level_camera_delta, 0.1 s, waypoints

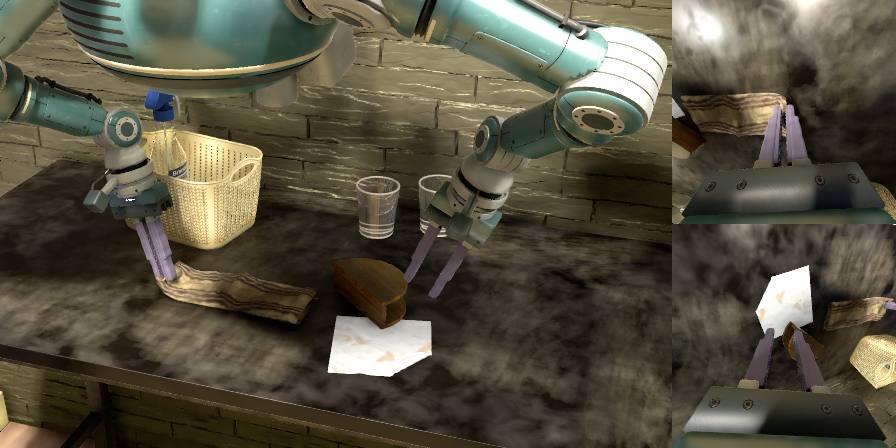R 123 568 962, -33 92 21, -84 -39 38, 28. L -249 646 1109, 24 97 -9, -90 26 34, 5. Camera 682, 1 45 89, 100 -1 0

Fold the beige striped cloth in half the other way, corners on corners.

R499500501 L501500500500500500528
